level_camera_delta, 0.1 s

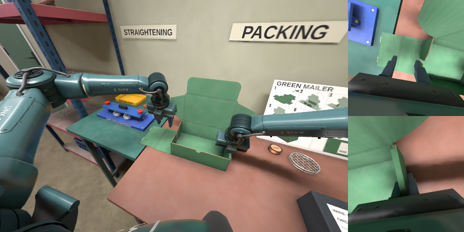R 236 432 339, 13 94 30, 94 -1 -35, 13. L -42 341 421, 5 97 24, 94 3 -33, 47. Base. Camera 452, 0 58 81, 100 0 0

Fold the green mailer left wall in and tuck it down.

R504521501502500498500 L446508520490500506500 B500500500
